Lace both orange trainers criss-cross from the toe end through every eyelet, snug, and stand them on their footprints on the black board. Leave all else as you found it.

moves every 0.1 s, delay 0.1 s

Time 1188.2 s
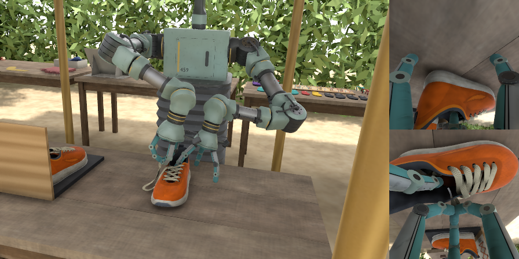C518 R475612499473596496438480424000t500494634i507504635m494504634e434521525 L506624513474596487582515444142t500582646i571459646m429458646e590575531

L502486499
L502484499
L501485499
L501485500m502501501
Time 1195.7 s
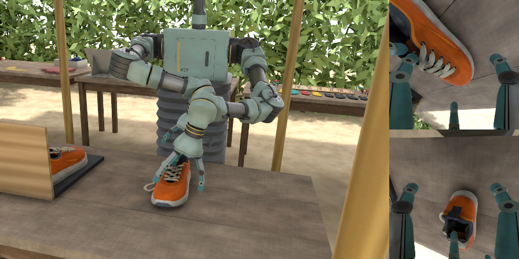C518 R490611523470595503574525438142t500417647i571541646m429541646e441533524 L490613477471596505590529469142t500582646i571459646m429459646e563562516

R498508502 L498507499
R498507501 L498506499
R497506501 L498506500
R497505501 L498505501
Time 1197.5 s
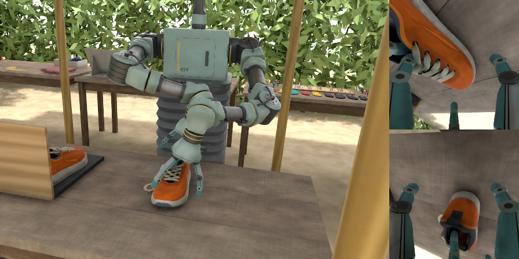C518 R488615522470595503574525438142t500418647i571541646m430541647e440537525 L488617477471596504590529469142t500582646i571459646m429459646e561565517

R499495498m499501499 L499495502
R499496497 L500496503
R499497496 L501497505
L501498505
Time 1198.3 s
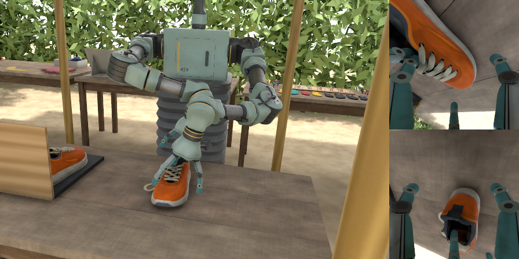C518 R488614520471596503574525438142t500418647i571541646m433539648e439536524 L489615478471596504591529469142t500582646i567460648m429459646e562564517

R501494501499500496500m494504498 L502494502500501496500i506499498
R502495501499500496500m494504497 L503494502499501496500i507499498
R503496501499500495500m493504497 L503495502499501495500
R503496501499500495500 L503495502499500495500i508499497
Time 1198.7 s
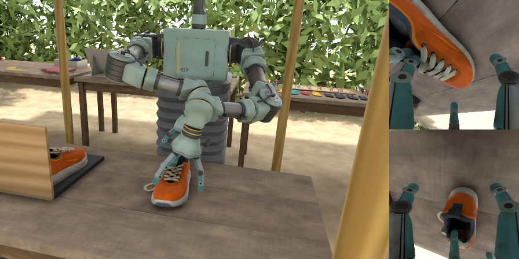C518 R489612521475597502575521438142t500418647i571541646m432540648e437536525 L489614478475597504592525468142t500582646i568459648m429459646e561562516

R503496500499500495500m492504496 L503495502499500495500
R502495500499500495500m492504496 L503494503499500494500i508499496
R502494500499500494500 L502493503499501494500i509499496
R502494501499500493500m491504496 L502492503499501493500
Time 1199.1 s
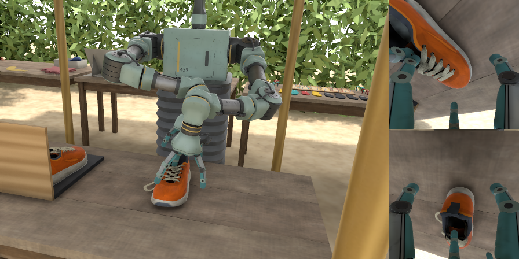C518 R490611521480598502576516438142t500418647i571541646m432540648e435536525 L491613478481598503593519469142t500582646i568460648m429459646e561560515

R502493500499500492500m490505496 L502492503499501493500i510498496
R502492500499500493500m490505495 L503491502499501493500
R501490500m490505495 L502489503i511498495
R501489500499500497500m490505495e495500501 L502488503500501497500
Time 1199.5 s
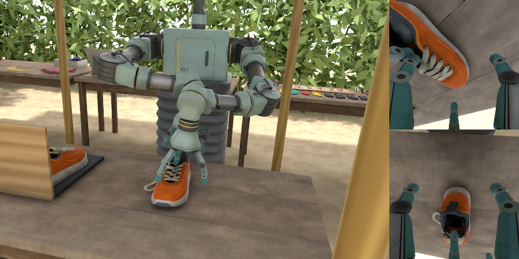C518 R491610521489599501578510438142t500418647i571541646m431540648e430537526 L492610478489599501594511468142t500582646i569460647m429459646e559556514

R501487500m489505494e497497500 L501487503500501498500i511498495
R502486501m489505494e497496500 L503485504i512497495
R503482500m489505494 L504482504
R505479500m488505494 L505479504i513497495
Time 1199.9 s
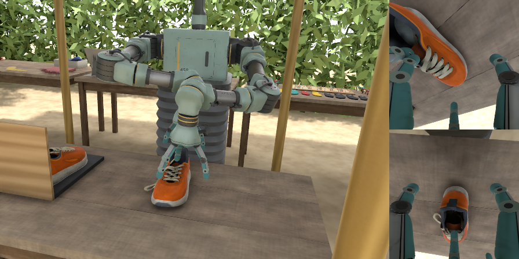C518 R492606521491600501578508438142t500418647i571541646m431540647e429536526 L492606478491600501594509468142t500582646i569460647m429459646e558553513

R506478500 L506478504
R505482501 L505482504
R503488500m487506494 L503488504i513497494
hold
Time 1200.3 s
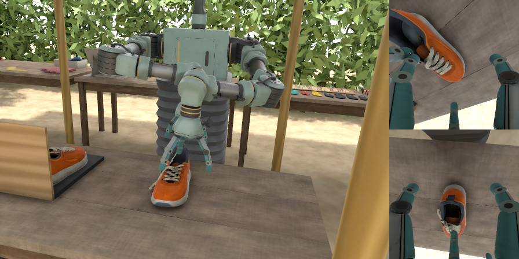C518 R494600522490600500578508438142t500418647i571541646m430540647e430530525 L494600478491600501595509469142t500582646i570459648m429459646e561549511

hold
Li514497493
Rm488506493
R500498498 L501498503
R505497497 L506497502500501500500i515497493
R510495495m487507493 L511496500
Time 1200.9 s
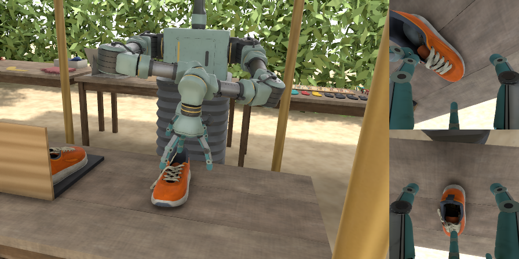C518 R494599522490600501578508438142t500418647i571541646m430540647e431529525 L495599478491600501595509469142t500582646i570459647m429459646e561548511

R515494494499500500500 L516495498
R517494493 L518494497i515497492
R520491494499499499500m486507492 L521491499500500500500
R522488495m486507492 L524488500500500499500
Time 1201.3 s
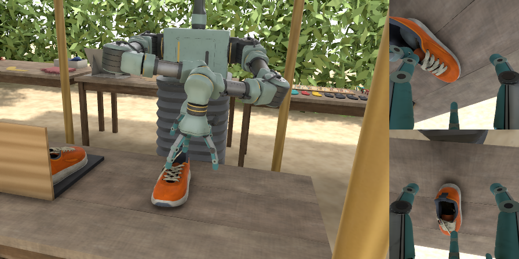C518 R499598520490600500578508438142t500418647i571541646m430541647e435528524 L500598477491600501595509469142t500582646i570459647m429459646e565547511

R524486497499499498500 L527486502
R525486497 L528485502500500498500i516496492e519495502
R525486497499499499500 L528485503e519494502
R526485497499499499500 L528485502501500498500i516496493
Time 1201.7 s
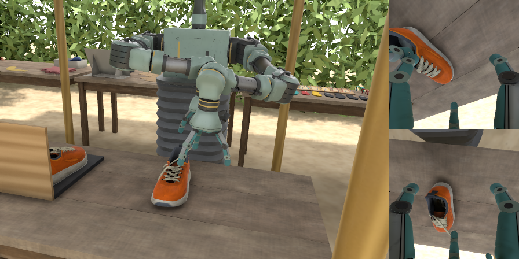C518 R507594519492600500579506439142t500418647i571541646m430541647e442526523 L509594476493600500595507471142t500582646i570460646m429459646e572545512

R529485496499499498500m485507492e525497499 L532485502501500498500
R533484496499499497500e527500500 L535484502501500498500
R535484496499498497500m485508492 L539484502500499498500
R536484496 L540484502500499497500i516495492
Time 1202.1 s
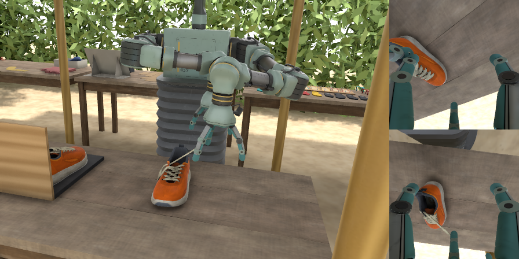C518 R518589518494600500580504440142t500418647i571541646m430540647e450524523 L520589475495600500596505472142t500582646i570460647m429459646e580541513

R536484496499498498500 L540484502
R535487496499498498500m486508491 L539487502501500497500
R529501496499498497500 L532500503501500498500i516496491
R522517497 L525517503500500498500
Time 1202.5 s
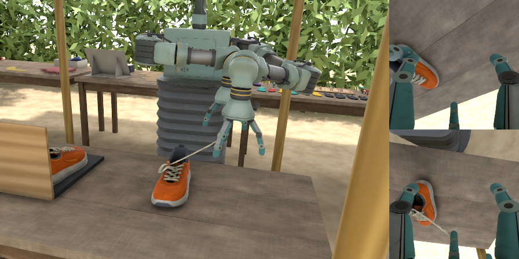C518 R530585518497600500582503442142t500418647i571541646m430540647e461521524 L533585474498600500597502474142t500582646i571459647m429459646e590537515

R516531497499499498500m485509491 L518530503500500498500
R513536497 L515536502
R509541497e510538505 L510540503501500499500
R504545498499500499500m484509491e505543506 L506545504i517495491
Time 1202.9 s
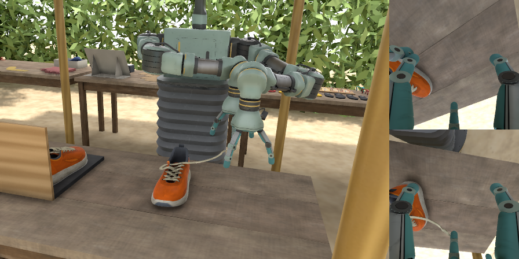C518 R537595517499600500582501443142t500418647i571541646m430540647e467528525 L540594473500600499597500475142t500582646i571460647m429459646e594542518

R501548498 L503548504e495537509
R499549498 L501549504i517494490
R499550497 L500550504
R499550498 L500550504
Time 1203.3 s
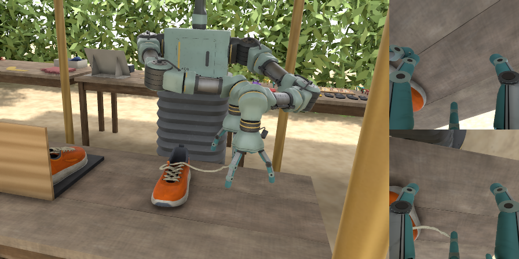C518 R538611517499600500583500444142t500418647i571541646m428541647e469542527 L542610473500600500597500476142t500582646i569460647m429459646e594552521

R499547498m486508491 L500547504
R499541499m487508491 L500542503i519493490
R498528504 L498528498
R499514511 L498514491
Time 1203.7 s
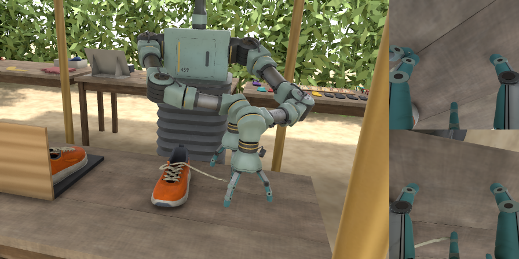C518 R538626517499600499582500443142t500418647i571541646m428541646e470553530 L542626473500600500597500476142t500582646i570460646m429459646e591562524

R499502517 L497502485i517494491
R500496519m491506494 L498496483i513495493
R500490516m496503498 L498489486i506497497
R500483511m506497505 L499482491i492502505
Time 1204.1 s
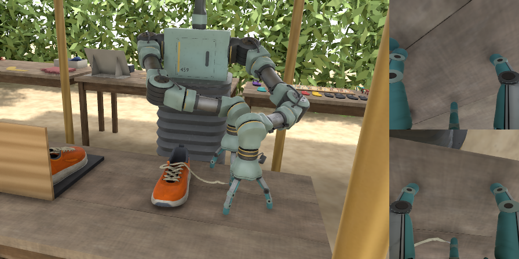C518 R538628522499600499582500443142t500418647i571541646m416548639e470556531 L541628468500600501597500475142t500582646i587454638m429459646e587564523

R499471506m511493507 L499470497i485505508
R499462503m512493507 L500462500i486505507
R499468502 L500467501i491503504
R499481501
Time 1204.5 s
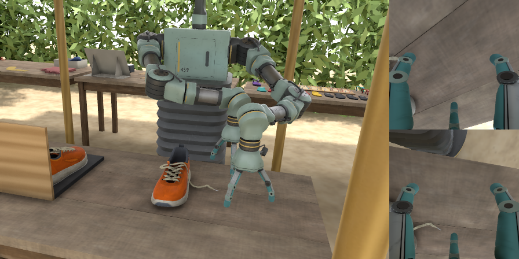C518 R539619524500600499582500443142t500418647i571541646m427542646e470550529 L541618466500600500597500475142t500582646i574458645m429459646e587559520

hold
hold
L499498501
hold
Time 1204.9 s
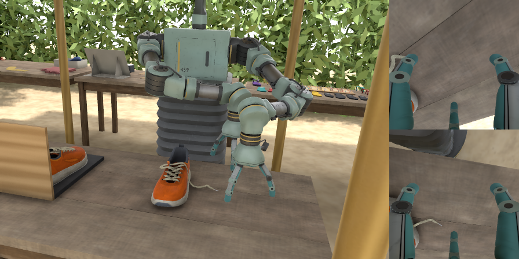C518 R538616524499600499582500443142t500418647i571541646m429541647e469547528 L541616466500600500597500475142t500582646i571458646m429459646e588557520

hold
L498498502
L498497502
hold
hold
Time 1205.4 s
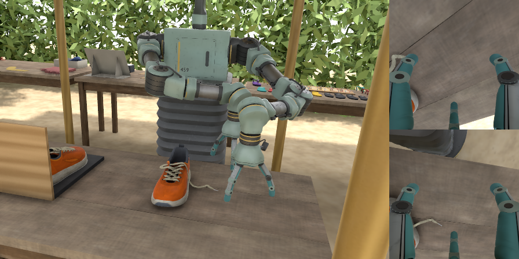C518 R538616524499600499582500443142t500418647i571541646m429541647e469547528 L541616467500600500597500475142t500582646i571459646m429459646e588557520

hold
R493482498 L493482504t500496500i496503500m504502500
R487467495500499500500 L487468507500501500500t500488500i489507500m511506500
R481466496499497500500 L484468510499506500500t500488500i489506500m510506500
R479479502499494499500 L487483511500511500500t500490500i490506500m509506500
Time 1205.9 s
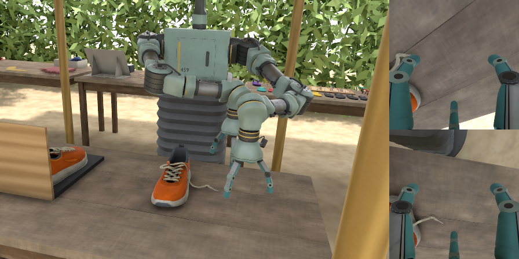C518 R537612523499600499582500443142t500418647i571541646m429541647e468543527 L539611467500600500597500475136t500576647i566462647m434462647e588554519

R479493506499492499500 L490497512500515499500t500494500i490506500m510506500
R479497507499491499500e478507498 L492503511500517500500t500495500i490506500m510506500
R479498506499491499500e477507498 L492504511500517500500t500495500i490506500m510505500
R478498507499491499500 L492504511500517500500t500494500i489506500m510505500
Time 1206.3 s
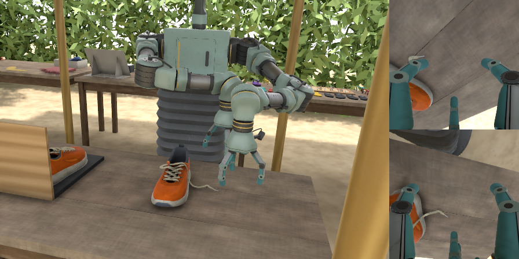C518 R530607524501600497587498450142t500418647i571541646m429541647e460540525 L536608471500600500592500461108t500565647i553470647m447469647e588553518

R478498506499491499500 L492503511500517500500t500493500i489506500m510506500
R478498505499491499500 L491503511500517500500t500491500i490506497m510506499
R478497504499490500500 L491502511500517500500t500491500i490506493m510506495
R478498504499490500500 L491503511500517500500t500491500i489506489m510506491
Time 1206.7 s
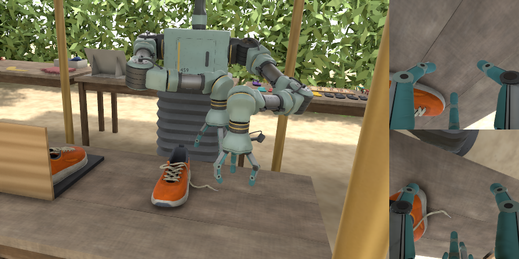C518 R523607525502600496592497460142t500418647i571541646m429541647e452541525 L533610474500600500582500443084t500556647i540477646m459476647e588555519

R478498504499491500500 L492503511500518500500t500492500i489506489m511507487
R478498503499491499500 L492504512500518500500t500488494i490506493m510506491
R478498503500491499500 L492503512500517500500t500488491i491505497m509505495
R477498502499491499500e474508503 L491503511500517500500t500489488i491505499m509505498e494510503
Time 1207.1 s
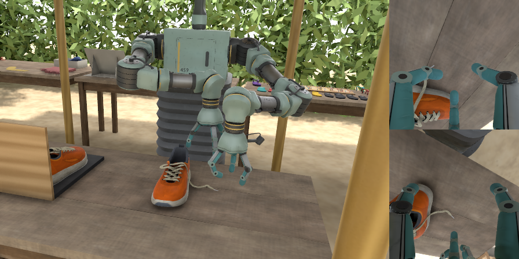C518 R516606526503600495595496470142t500418647i571541646m429541647e445542525 L531611478500600500569500427054t500544645i526485634m473484634e587557520

R477498501499491499500 L491503511500517500500t500488491i490506499m511506499
R478498500499491499500 L491504511500517500500t500491495i495503500m509505500
R478498499499491500500 L492503511500517500500t500493498i496503500m504502500
R478498499499491500500 L492503511500517500500t500495500i497502500m503502500
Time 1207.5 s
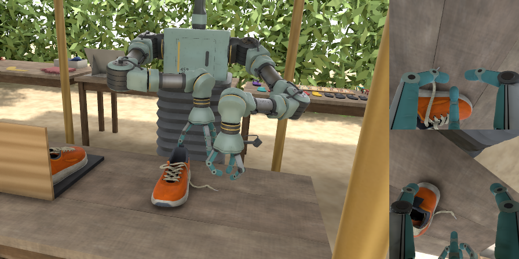C518 R509606527505600495598494481142t500418647i571541646m429541647e436543526 L528613481500600500553500415027t500528633i516491633m484491633e586560521

R478498499498491500500 L492503511500517500500t500495500
R478498498498491499500 L492503511499517500500t500493500
R478498498499491499500 L492503511499517500500t500494500
R478498497499491499500 L492503511500517500500t500494500
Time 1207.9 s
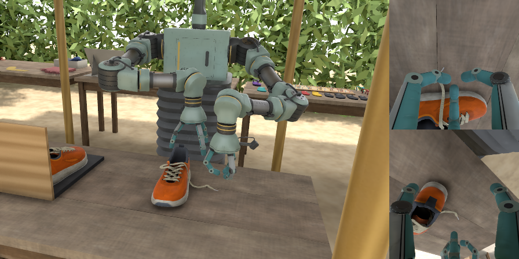C518 R502606526506600494599494492142t500418647i571541646m429541647e428544528 L526615484500600500535500406018t500522633i513493633m487492633e585562521

R478498497499490500500 L491504512500517500500t500499499i499500499m501501499
R479498496498491500500e476508509 L492504512500517500500t500498498i496502497m504502497
R479498495498491500500e478507509 L492504511500518500500t500498500i501500500m500499500
R479498495498491499500 L492503511500518500500i501499501m499499501
